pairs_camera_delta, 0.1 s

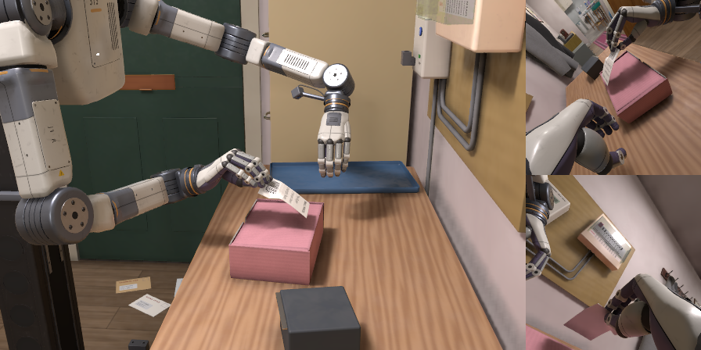R 3 12 1134, 90 41 -17, 31 -85 -42, 0, tips 15 41 124, 22 52 126, 4 53 125, -12 48 121, -28 49 110. L 156 -15 1312, 3 94 33, 22 -33 92, 30, tips 15 -24 124, 21 -69 125, 4 -70 125, -12 -70 121, -27 -72 110. Base. Camera 1331, -2 -94 -34

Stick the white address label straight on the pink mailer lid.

R: position x=+1 y=+17 z=+13 rotation rx=-0.1 ry=+1.9 rz=+2.3 thumb thumb_x=+1 thumb_y=+7 thumb_z=-2 index index_x=-1 index_y=-6 index_z=-2 middle middle_x=+0 middle_y=-2 middle_z=-1 ring ring_x=+0 ring_y=+0 ring_z=+0 little little_x=+0 little_y=+0 little_z=+0 | L: position x=-19 y=+14 z=-37 rotation rx=+0.1 ry=+0.0 rz=-0.1 grip=+1 thumb thumb_x=+0 thumb_y=-1 thumb_z=+0 index index_x=+0 index_y=+0 index_z=+0 middle middle_x=+0 middle_y=+1 middle_z=+0 little little_x=+0 little_y=+0 little_z=+0 | base forward=+0 left=+0 turn_left=+0.0
